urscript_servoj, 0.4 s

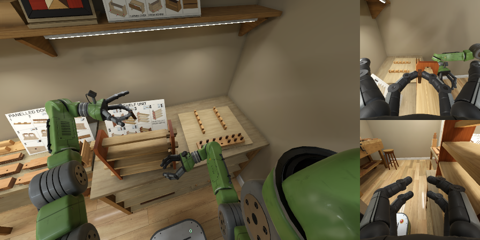R joints 15 -39 74 45 117 -127 31, 381 -37 985, 0 97 -26, 100 0 0, 30, tips 18 -23 146, 18 23 146, -18 23 146, -18 -23 146. L joints 11 25 60 15 139 -143 64, 587 57 1240, -14 -98 -17, -99 14 0, 126, tips 18 102 129, 18 -101 130, -18 -10 146, -18 10 146. Torso joints 806. Base. Head -18 48. Camera 108 -23 1651, 64 -21 -74, -31 -95 0
servoj([0.2695, -0.6894, 1.2834, 0.7914, 2.0499, -2.2244, 0.5384]) # right
rq_move(195) # right
set_thumb([0.018, -0.023, 0.146]) # right
set_index([0.018, 0.023, 0.146]) # right
set_middle([-0.018, 0.023, 0.146]) # right
set_ring([-0.018, -0.023, 0.146]) # right
servoj([0.1895, 0.4413, 1.0555, 0.2573, 2.4317, -2.4874, 1.1089]) # left
rq_move(0) # left
set_thumb([0.018, 0.102, 0.129]) # left
set_index([0.018, -0.101, 0.130]) # left
set_middle([-0.018, -0.010, 0.146]) # left
set_ring([-0.018, 0.010, 0.146]) # left
set_torso([0.806])
set_base([0.000, 0.000, 0.0000])
set_head([-0.3149, 0.8365])

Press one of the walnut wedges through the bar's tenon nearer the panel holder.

servoj([0.2710, -0.6902, 1.2839, 0.7912, 2.0513, -2.2266, 0.5387]) # right
set_thumb([0.018, -0.024, 0.146]) # right
set_index([0.018, 0.022, 0.146]) # right
set_middle([-0.018, 0.022, 0.146]) # right
set_ring([-0.018, -0.024, 0.146]) # right
servoj([0.1887, 0.4389, 1.0581, 0.2586, 2.4309, -2.4863, 1.1094]) # left
set_middle([-0.018, 0.003, 0.140]) # left
set_ring([-0.018, -0.004, 0.139]) # left
set_base([-0.011, 0.101, 0.0220])
